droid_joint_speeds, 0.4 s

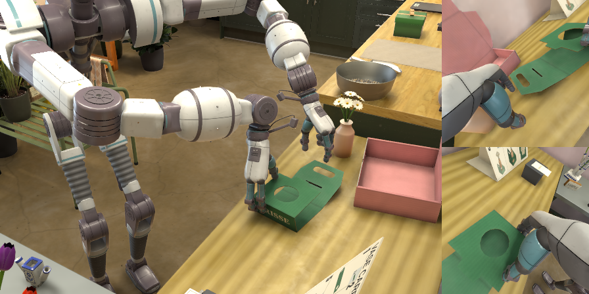R joints 104 -4 -98 77 -115 93 -33, 687 268 74, -4 33 -94, 47 -83 -31, 106, tips 21 -5 153, 30 120 155, 6 121 154. L joints 28 90 -29 109 58 -34 42, 603 553 61, 0 -5 -100, -100 -8 0, 47, tips 21 -12 153, 21 -104 155, 9 -54 92. Torso joints 474. Base. Camera 1530 -465 918, -70 48 -53, 57 82 -2

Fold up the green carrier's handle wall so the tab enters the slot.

[0.00, 0.00, 0.00, 0.00, 0.00, 0.00, 0.00, 0.12, 0.000, 0.000, 0.000, 0.000, 0.000, 0.000, 0.000, 0.000, 0.000, 0.00, 0.00, 0.01, 0.11, -0.15, -0.09, 0.23, 0.61, 0.000, 0.000, 0.000, 0.000, 0.000, 0.000, 0.000, 0.000, 0.000, 0.000, 0.000, 0.000, 0.000]
